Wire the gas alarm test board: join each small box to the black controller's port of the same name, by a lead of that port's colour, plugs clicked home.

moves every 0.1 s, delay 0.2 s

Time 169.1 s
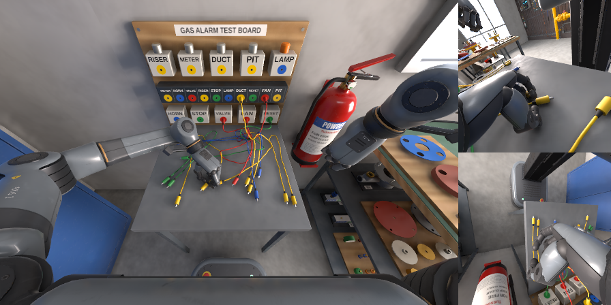C550 R577582315530572563437564457007t517530607i525563609m506544575r487540567e622525227 L480630316497595470409510541006t518470606i525438609m506456575r487459567e399571288 E500550

hold
Lt499501502
Lt498501503
hold
L500505499
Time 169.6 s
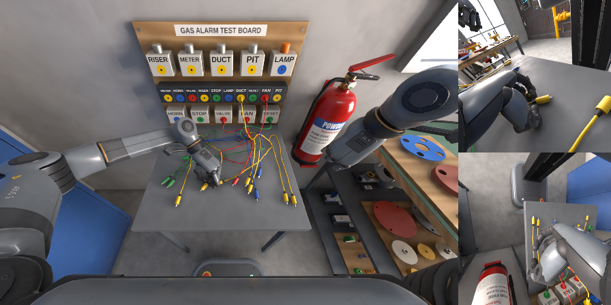C550 R577582315530572563437564457007t517530607i525563609m506544575r487540567e622525227 L480630317497595470409510541006t518469606i525438609m506456575r487459567e399571288 E500550

L500506499t499499502i500503500
Lt499497501i500505500
hold
Li500505500
Lt499499501i500505500
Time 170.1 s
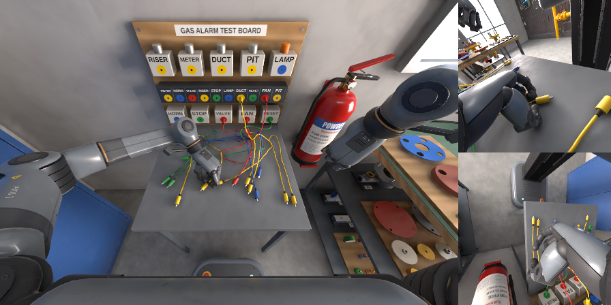C550 R577582315530572563437564457007t517530607i525563609m506544575r487540567e622525227 L480630317497595470409510541001t519467606i525442609m506456575r487459567e399571288 E500550

Lt499499501i500505500
Lt499498502i500505500
L500505499t499502501i500501499
Lt499497499i499505496m500500498r500500498
Lt500491496i499510492m500500497r500500497
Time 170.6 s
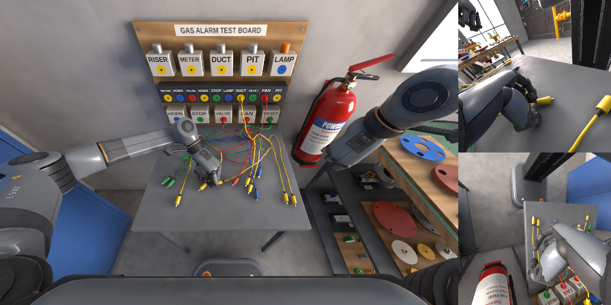C550 R577582315530572563437564457007t517530607i525563609m506544575r487540567e622525227 L480630317497595470409510541000t519465606i525446610m506456575r487459567e399571288 E500550

L500504499t501488495i499513491
L500499499t501488496i499513491m500500497r500500497
L499494499t502488496i499513491m500500497r500500497
L499485499m500500497
L499478499t502493498i499510494m500500497r500500497
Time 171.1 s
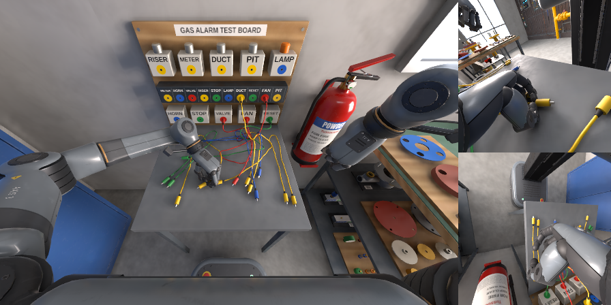C550 R577582315530572563437564457007t517530607i525563609m506544575r487540567e622525226 L480629316497595470409510541000t516463605i524448608m506456570r487459563e399571287 E500550

L499476498t502497500i500507497m500500497
L499478499t502496500m500500497r500500497
L500487499m500500497r500499497
Lt502494498i499508495m500500497
hold
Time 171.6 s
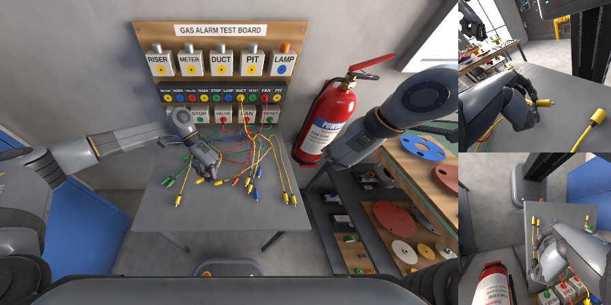C550 R577582315530572563437564457007t517530607i525563609m506544575r487540567e622525227 L480619315497595470409510541000t516464607i524448609m506456566r487459559e397566287 E500550

L500500500m500499498r500499499
L500497501501501499500
L500488505506505497500
L500478509512510495500
L499475514518516493500
